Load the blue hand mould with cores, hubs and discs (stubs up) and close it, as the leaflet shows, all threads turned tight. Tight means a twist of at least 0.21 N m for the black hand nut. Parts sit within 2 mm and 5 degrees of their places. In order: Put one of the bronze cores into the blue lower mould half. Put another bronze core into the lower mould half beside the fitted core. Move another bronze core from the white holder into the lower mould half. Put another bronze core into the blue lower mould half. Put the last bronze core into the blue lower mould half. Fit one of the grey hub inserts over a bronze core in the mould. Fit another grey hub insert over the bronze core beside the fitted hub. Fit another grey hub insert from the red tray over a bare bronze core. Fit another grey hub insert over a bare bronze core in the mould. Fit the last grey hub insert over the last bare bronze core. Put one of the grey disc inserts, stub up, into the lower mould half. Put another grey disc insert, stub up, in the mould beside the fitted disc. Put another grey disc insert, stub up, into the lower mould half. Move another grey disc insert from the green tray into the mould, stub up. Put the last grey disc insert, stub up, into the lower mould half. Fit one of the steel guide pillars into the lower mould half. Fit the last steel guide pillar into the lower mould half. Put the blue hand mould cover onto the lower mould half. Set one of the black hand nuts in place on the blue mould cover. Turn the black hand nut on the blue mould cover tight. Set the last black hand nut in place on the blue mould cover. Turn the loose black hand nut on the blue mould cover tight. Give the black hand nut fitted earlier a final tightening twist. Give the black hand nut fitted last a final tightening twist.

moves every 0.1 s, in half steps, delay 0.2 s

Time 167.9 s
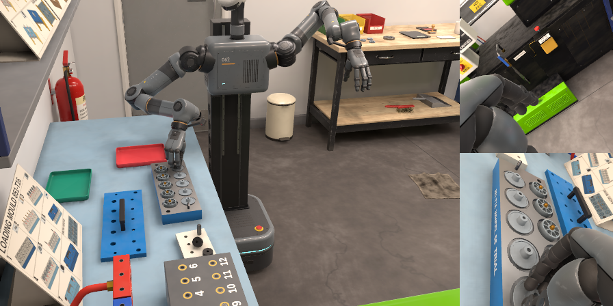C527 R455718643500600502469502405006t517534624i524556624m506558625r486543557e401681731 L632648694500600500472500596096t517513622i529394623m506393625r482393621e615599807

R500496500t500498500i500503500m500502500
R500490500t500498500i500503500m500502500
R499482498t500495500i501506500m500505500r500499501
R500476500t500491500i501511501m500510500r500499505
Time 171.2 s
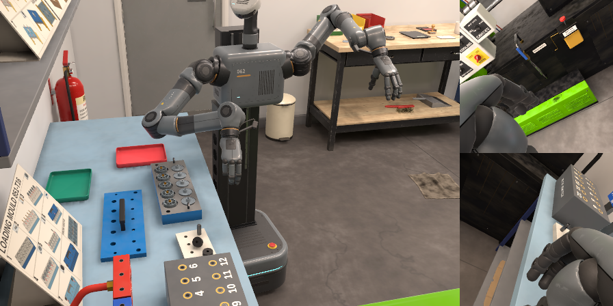C527 R513699584499600502504502400030t517523624i526569625m506570625r487540567e434679653 L655648668500600500459500591096t517513622i529394623m506393625r482393621e622599779

B570502528
L500500500 B571502530
B571502531
B571502531
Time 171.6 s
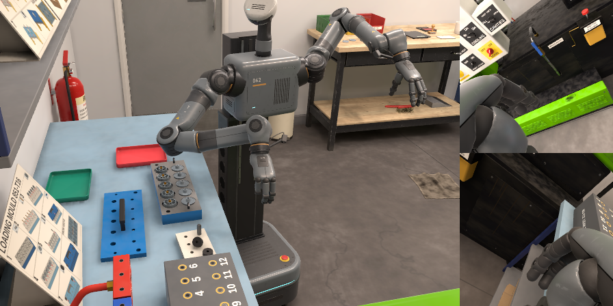C527 R539699555499600502513502401030t517523624i526569625m506570625r487540567e454679617 L672648652500600500450500587096t517513622i529394623m506393625r482393621e628599760

B571502531
B569502529
B567502529
B565502527
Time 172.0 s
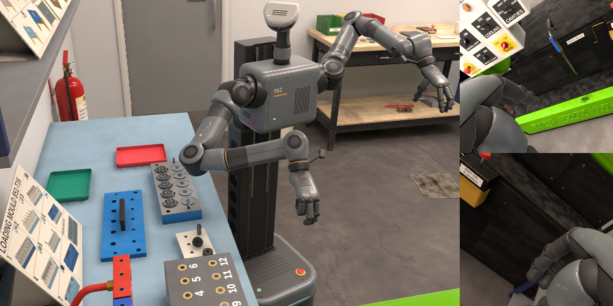C527 R568699528499600502523502403030t517523624i526569625m506570625r487540567e477679582 L691648637500600500442500582096t517513622i529394623m506393625r482393621e637599741

B562502526
B558502524
B553502522
B549501520
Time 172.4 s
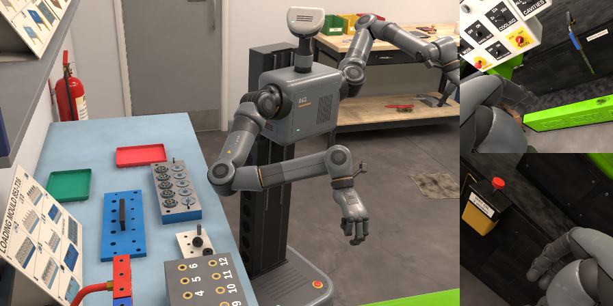C527 R597699507499600502531502405030t517523624i526569625m506570625r487540567e502679552 L710648626500600500435500576096t517513622i529394623m506393625r482393621e647599724

B544501517
R496498501 L498498500 B538501516
B532501514
B527501511
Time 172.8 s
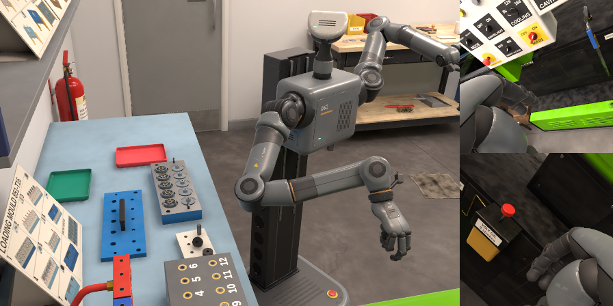C527 R618699492498600502537502407030t517523624i526569625m506570625r487540567e522679530 L724649618500600500431500572096t517513622i529394623m506393625r482393621e656599712

B520501508
B514501505
B507500502
B501500499
